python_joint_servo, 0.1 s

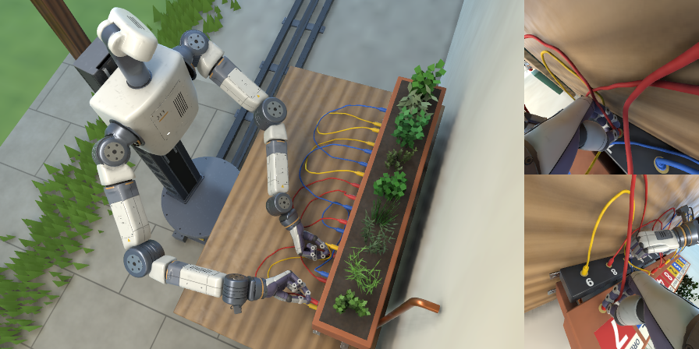R joints 47 39 -34 73 80 -44 -145, 767 -289 141, 99 3 -15, -11 83 -55, 0, tips 15 48 122, 23 50 125, 4 45 123, -10 42 56, -22 41 51. L joints 62 -1 -83 56 4 -39 -41, 740 -101 41, 96 22 -16, -10 84 54, 0, tips 16 -45 123, 25 -59 126, 6 -50 123, -10 -42 62, -22 -40 56. Torso joints 661. Base. Camera 863 -447 1422, -30 32 -90, 86 51 -10
right.servo_j([0.820, 0.681, -0.590, 1.274, 1.403, -0.770, -2.532])
right.gripper.move(0.000)
right.move_thumb(0.015, 0.048, 0.122)
right.move_index(0.023, 0.050, 0.125)
right.move_middle(0.004, 0.045, 0.123)
right.move_ring(-0.010, 0.042, 0.056)
right.move_little(-0.022, 0.041, 0.051)
left.servo_j([1.075, -0.025, -1.453, 0.985, 0.067, -0.679, -0.719])
left.gripper.move(0.000)
left.move_thumb(0.016, -0.045, 0.123)
left.move_index(0.025, -0.059, 0.126)
left.move_middle(0.006, -0.050, 0.123)
left.move_ring(-0.010, -0.042, 0.062)
left.move_little(-0.022, -0.040, 0.056)
torso.move(0.661)
base.move(0.000, 0.000, 0.000)

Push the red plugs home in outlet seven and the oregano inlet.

right.servo_j([0.822, 0.678, -0.591, 1.271, 1.403, -0.769, -2.534])
right.move_thumb(0.018, 0.063, 0.115)
right.move_index(0.021, 0.039, 0.121)
right.move_middle(0.005, 0.040, 0.120)
right.move_ring(-0.010, 0.043, 0.056)
right.move_little(-0.021, 0.041, 0.051)
left.servo_j([1.083, -0.046, -1.452, 0.902, 0.080, -0.635, -0.731])
left.move_thumb(0.015, -0.048, 0.122)
left.move_index(0.023, -0.052, 0.124)
left.move_middle(0.006, -0.051, 0.124)
left.move_ring(-0.010, -0.041, 0.062)
left.move_little(-0.021, -0.040, 0.056)
